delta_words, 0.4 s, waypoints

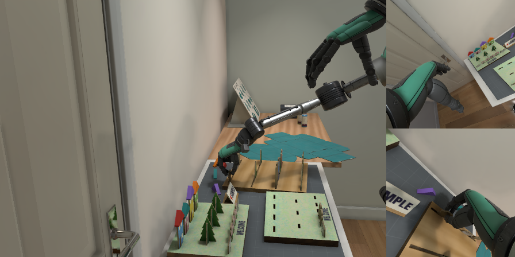R 118 554 1428, 7 96 25, -95 -1 30, 8, tips 15 35 124, 24 58 126, 6 58 126, -10 40 66, -21 39 60. L 296 115 778, 0 100 0, 98 0 -19, 96, tips 15 12 123, 21 -106 124, 4 -106 125, -13 -107 122, -28 -104 102. Base. Camera 621, -1 25 97, 100 4 0

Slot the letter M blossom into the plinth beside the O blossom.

R down 3 tipaway 0 close 8t500507500i500493500m500493500r500500500l500500500 L right 0 B500500500
